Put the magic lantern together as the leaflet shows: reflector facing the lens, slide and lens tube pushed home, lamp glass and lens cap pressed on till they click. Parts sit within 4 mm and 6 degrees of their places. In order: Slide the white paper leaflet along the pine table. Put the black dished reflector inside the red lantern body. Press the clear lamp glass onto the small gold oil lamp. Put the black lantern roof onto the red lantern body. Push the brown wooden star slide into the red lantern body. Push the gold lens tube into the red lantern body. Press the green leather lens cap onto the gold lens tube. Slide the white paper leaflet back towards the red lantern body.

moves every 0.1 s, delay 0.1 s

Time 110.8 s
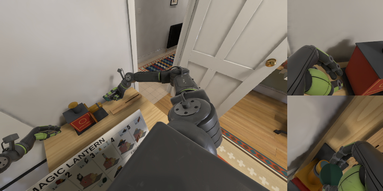C547 R436629365419513443490593534041t517516624i524573625m507573625r490543556l478542551e544580350 L379635309551569551571499430005t515463624i523444625m506443626r490460566l479461560e396596195 E448547

R485521497489503508500
R487514494492502506500
R491508494495502504500
R496503497
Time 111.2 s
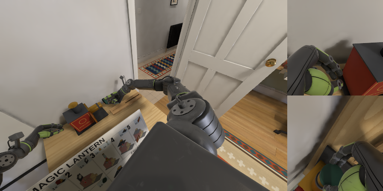C547 R430636364417495445481596520041t515516624i524573625m506573625r490543556l478542551e538590347 L380636310551568552572500430005t515463624i523444625m506443626r490460566l479461560e396596195 E448547

hold
hold
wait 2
R500498499
R500497500 L500497499
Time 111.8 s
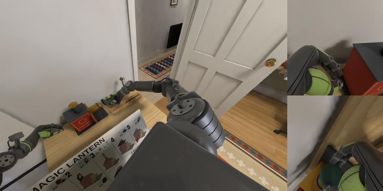C547 R430637364416494446481596519041t515516624i524573625m506573625r490543556l478542551e538590347 L380636310551568552572500430005t515463624i523444625m506443626r490460566l479461560e396596195 E448547

hold
hold
hold
R500500496499501501500 L508502504500501500500
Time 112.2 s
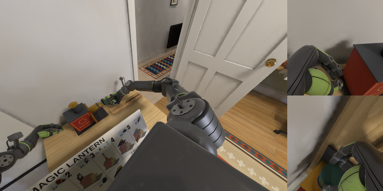C547 R429637364416494446481596519041t515516624i524573625m506573625r490543556l478542551e537590347 L379635310551568552572500430005t515463624i523444625m506443626r490460566l479461560e396596195 E448547

R498501493498503502500 L514504510e501501511
R497502492497503502500 L517505512499501500500
R497501492498503502500 L515504511
R496501492 L511502509
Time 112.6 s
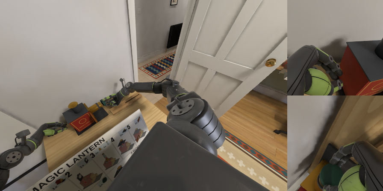C547 R428637362415490449479596517041t515516624i524573625m506573625r490543556l478542551e538592346 L385637314552569551571499429005t515463624i523444625m506443626r490460566l479461560e397597199 E448547

R495500493 L508500506
R495499493 L505499502
R496499493e494498501
R498499496
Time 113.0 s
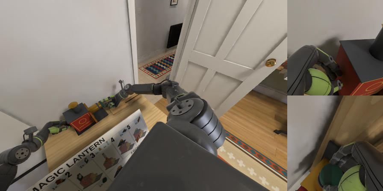C547 R426638359414490450479596517041t515516624i524573625m506573625r490543556l478542551e538592346 L387638316551569551571500430004t515463624i523444625m506443626r490460566l479461560e397597200 E448547

Li501499501
hold
hold
R498499495 Li501498500
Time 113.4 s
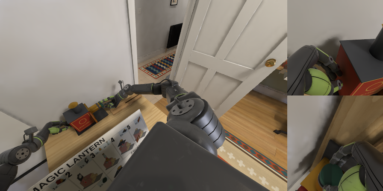C547 R425638359414490450479596517041t515516624i524573625m506573625r490543556l478542551e538592346 L386638316551569551571500430004t515463624i523445626m506443626r490460566l479461560e397597200 E448547

R495499493
R493499491
R492499489
R491499488
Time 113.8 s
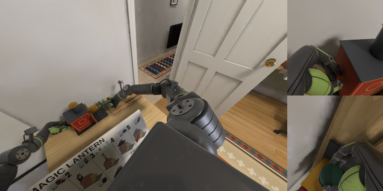C547 R424638358413490451479596518041t515516624i524572625m507572624r490543556l478542551e537592346 L386638316551569551571500430004t515463624i523445625m506443626r490460566l479461560e397597200 E448547

R490499487 Li502498501
hold
R492498488 Li502497501
R496498492
R500498497
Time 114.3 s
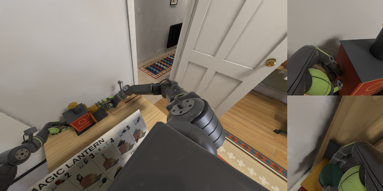C547 R424638358413490451479596518042t515515624i524572625m507572624r490543556l478542551e537592346 L386638316551569551571499430004t515463624i524445625m506443626r490460566l479461560e397597200 E448547

R504498501
R506498504 Li501497502
R506499504
R504499502
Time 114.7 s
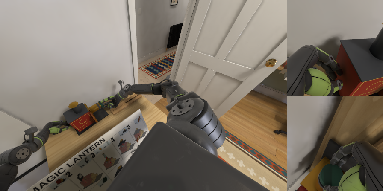C547 R426638360414490450479596517041t514516624i524572625m507572625r490543556l478542551e538592346 L387638316551569551571499430005t515463624i524444626m506443626r490460566l479461560e397597200 E448547

L504498502i500497501
Li500497500
hold
hold
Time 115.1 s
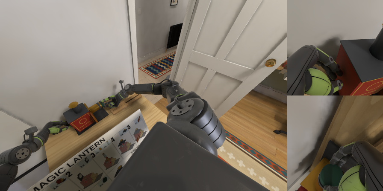C547 R426638360414490450479596517042t514516624i524572625m507572625r490543556l478542551e538592346 L386638316551569551571499430004t515463624i523444625m506443626r490460566l479461560e397597200 E448547

R502499500
R503499501
Li501496501
hold
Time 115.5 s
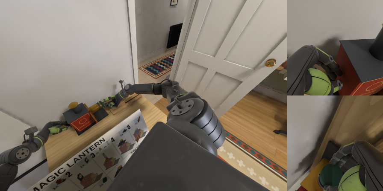C547 R427638360414490450479596517042t514516624i524572625m507572625r490543556l478542551e538592346 L386638316551569551571499430004t515463624i523444625m506443626r490460566l479461560e397597200 E448547

Rt506544485i497478494m499480493
hold
R500499498
R497499496
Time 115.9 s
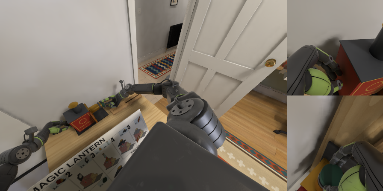C547 R427638360414490450479596517042t515516624i524573625m506573625r490543556l478542551e538592346 L386638316551569551571499430004t515463624i523444625m506443626r490460566l479461560e397597200 E448547

R496499495500499500500
R496499495501499499500 Li502496502
R498499496
R499499496500499500500
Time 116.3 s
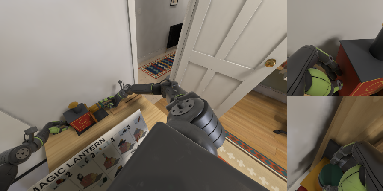C547 R425638359414491449480596518042t516516624i524573625m506572625r490543556l478542551e537592347 L386638316551569551571499430004t515463624i524444625m506443626r490460566l479461560e397597200 E448547

R499499497
hold
hold
R500499497t501523496i499488498m500490497 Li501495501
R500499498t500499500i500499500m500499500
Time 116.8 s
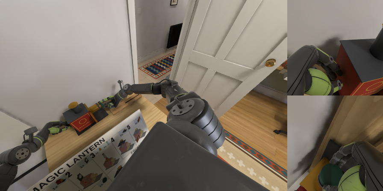C547 R425638359414492449480596518042t516516624i524573625m506572625r490543556l478542551e537592346 L386638316551569551571499430004t515463624i524444625m506443626r490460566l479461560e397597200 E448547

Rt500498500i500502500m500502500
Rt500497500i500505500m500504500 Li501495502
Rt500493499i500511500m500511500r500499502l500499501
Ri500511499m500512500r500500504l501498505 Li502495502
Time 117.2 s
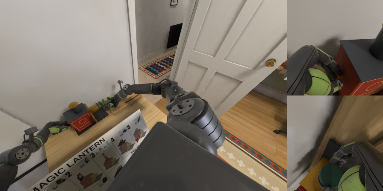C547 R425638358415491449479596518052t516511624i524578626m506578625r490543556l478542551e537592347 L386638316551569551571499430004t515463624i523444626m506443626r490460566l479461560e397597201 E448547

Rt499497500i500506500m500507500r500499504l500499503
Rt499501500m500501500r500497504l501498505 Li502495501
R502499501i500499500r500498504l501499504 Le506508504
Rt500502500r500499505 Le512516506
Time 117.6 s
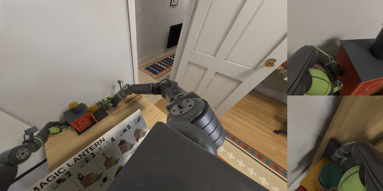C547 R425638358415491449479596518061t515508624i524584625m506584625r490540562l479539557e537592347 L386638316551569551571499430004t515463624i524444625m506443626r490460566l479461560e398599201 E448547

Rl500500502 Le515519507
Le516519508
Rr500500501l500500501 Le517518509
Li501494501e518517511
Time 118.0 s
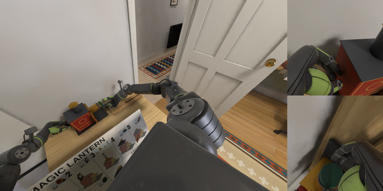C547 R425638359415491449479596518059t515509624i524584625m506584625r490540566l478539559e537592347 L387638316551569551571499430005t515463624i524444625m506443626r490460566l479461560e405607202 E448547

L504497503e518516512
R504499502t500502500i500499500 L502497500t500508500i501486501m500492500e515513510
R513498509t501513499i499494500m500494499r500500499l500500499 L495497491t500520500i502473499m500480500e506506501
R523493514502499501500t500502500i500499500m500499500r500500501l501500500 L489493482501500498500t500521500i501472498m500479500
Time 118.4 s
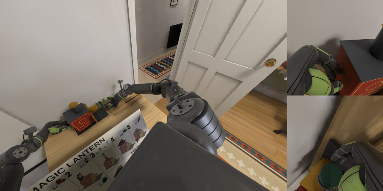C547 R427638360415491449479596518054t515513624i524582625m506582625r490540566l478539559e538591346 L386638315552569551571499429023t515471625i525430626m506435626r490460566l479461560e410612204 E448547

R533482509506498502500t501515499i499492500m500492499r500500499l501500499 L489481472501500494500i499486499
R540471501510496504500t499498500i500499500m500499500r500500501l500500501 L494469466501501491500i498500501
R545469495511495505500t499497500 L499465463501501490500i499505501
R545470491511495504500m500502501e542469498 L501466462501501489500
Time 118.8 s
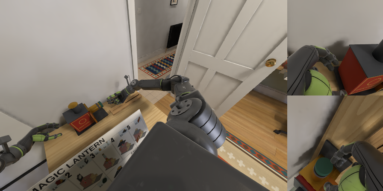C547 R444628362418494444474592529046t515517624i523578625m506578625r490540566l478539560e555583347 L382626301559562552570492429050t515485624i524419625m506421626r490460566l479461560e406610192 E448547

R545472489511495504500e540464496 L503468462502501489500i500502500
R546474487511494505500 L504470461502501489500
R546477485510494505500 L507472459502500489500
R541480485509495504500 L508476462502500490500
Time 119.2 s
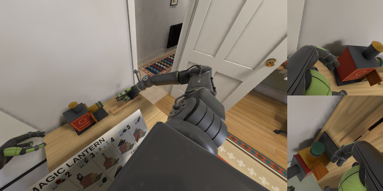C547 R464617355422500437466584541050t515514624i523579625m506579625r490540566l478539560e572564343 L384613284568550553568483429050t515486625i524421625m506421626r490460566l479461560e405608178 E448547

R526488489506497503500 L506485476501501493500
R512494494503498502500 L503493489500501496500
R508498498502499501500 L502497494500501498500
R508498499502499500500e504497497 L502497494500501498500e500499499
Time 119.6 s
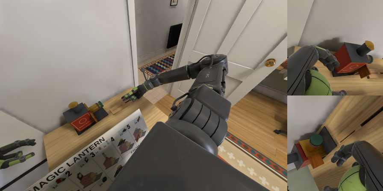C547 R471613352424502435463581546050t515514624i523579625m506579625r490540566l478539560e576554342 L386609277572544553566479428050t515486625i524421625m506421625r490460566l479461560e406606172 E448547

R509496497502499501500e506500496 L503496494501500498500e501499496
R509495496e506501495 L503496493
R510497495502499501500e508502494 L503496492500500499500e501500497
R509497495 L503496493500500498500e501499496
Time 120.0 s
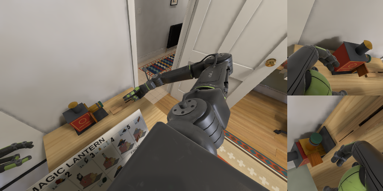C547 R474612351425503434462579548050t515514624i523579625m506579625r490540566l478539560e579554340 L386607274573542553566477428050t515486625i524421625m506421625r490460566l479461560e407606170 E448547

R507497496501499501500 L503496494
R508498497501499501500 L503497494500500498500
R508497497502499501500 L503496494
R508497496502499501500 L503496493501500499500
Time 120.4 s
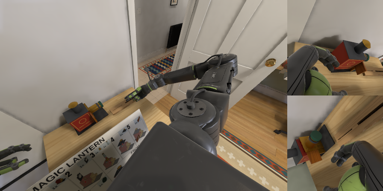C547 R477611349426504433460577549050t515514624i523579625m506579625r490540566l478539560e582553337 L387606272574540554565476428050t515486625i524421625m506421625r490460566l479461560e407606167 E448547

R507497496502499501500 L503496493501500498500
R516494492504498502500 L506494484501500496500
R532490483507497503500 L511490469501500493500
R543488474510496504500e535491462 L517488457502500490500
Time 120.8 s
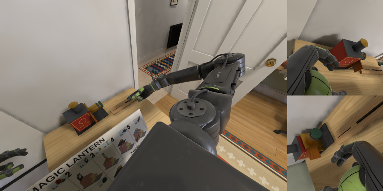C547 R485609345428507431457573553050t515514624i523579625m506579625r490540566l478539560e588549331 L390603263576535555564473428050t515486625i524421625m506421625r490460566l479461560e410604159 E448547

R545490469511495504500e536498455 L521490453503500489500
R543494467511494505500e533506451 L522496454502500489500
R540500467511494505500e530515446 L523502457502500489500
R535505467510495504500e525519445 L526508460500499490500
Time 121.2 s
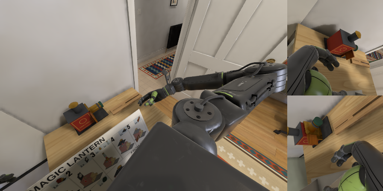C547 R504607331432515428448560561050t515514624i523579625m506579625r490540566l478539560e603552309 L399601244580520556560465428050t515486625i524421625m506421625r490460566l479461560e422602142 E448547

R530510467509495504500 L529515463497498492500
R522511472508496503500 L529519469494499495500
R514511481506497502500e504506479 L526522477492499497500
R507508490503498501500e502506488 L520522485493500499500
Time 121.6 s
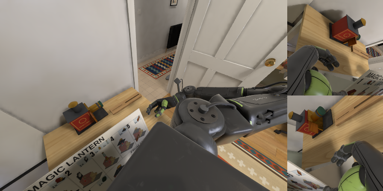C547 R513612319435521427442550565050t515514624i523579625m506579625r490540566l478539560e608556293 L410608231580518558559454433050t515486625i524421625m506421625r490460566l479461560e438599131 E448547

R503503497 L514517492495501500500
L509510496497500501500
R501500500 L504504499498500501500
hold
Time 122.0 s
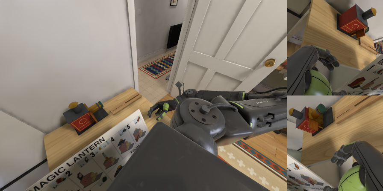C547 R514613318436521426442549565050t515514624i523579625m506579625r490540566l478539560e608557291 L414614228580521557559451436050t515486625i524421625m506421625r490460566l479461560e442599129 E448547

L501499500
R501500501
hold
hold
R501501501 L501500502
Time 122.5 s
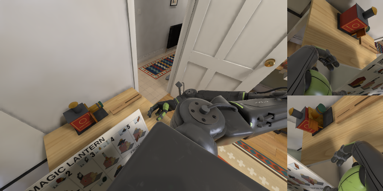C547 R514613318436521426442549565050t515514624i523579625m506579625r490540566l478539560e608557291 L414614228580521556559451435050t515486625i524421625m506421625r490460566l479461560e442599129 E448547

hold
hold
hold
R495501493501500500500t500506500i500495500m500495500 L508500506t500495500i500505500m500505500
R489502485 L516501511500501500500
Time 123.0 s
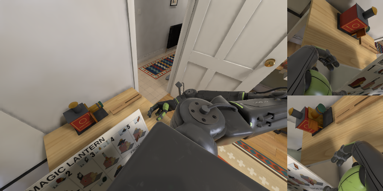C547 R513614318436521426442549565050t515514624i523579625m506579625r490540566l478539560e608557292 L414614228580522556559451436050t515485625i524421625m506421626r490460566l479461560e442599129 E448547

R487503481501500500500i500495500m500495500 L519503513t500495500i500505500m500505500
R486504481t500504500i500495500m500495500 L519503514t500496500i500505500m500505500
R485504481i500495500m500495500 L520503514t500496500i500505500m500505500
R486505482t500503500i500496500m500495500 L519504513t500496500i500505500m500505500
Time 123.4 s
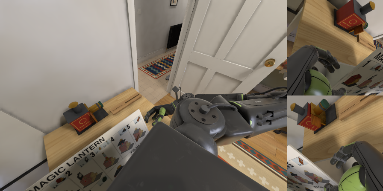C547 R507615309436522427442548565037t515521624i523572625m506572625r490540566l478539560e607557293 L422616234580521555558451435037t515480625i524428625m506428626r490460566l479461560e443601130 E448547

R488505484t500503500i500496500m500495500 L516504512t500495500i500505500m500505500
R490503487t500503500i500496500m500495500 L513502509t500495500i500505500m500505500
R495502493t500503500i500496500m500495500 L508501505t500495500i500505500m500506500
Rt500504500i500495500m500495500 Lt500495500i500505500m500506500
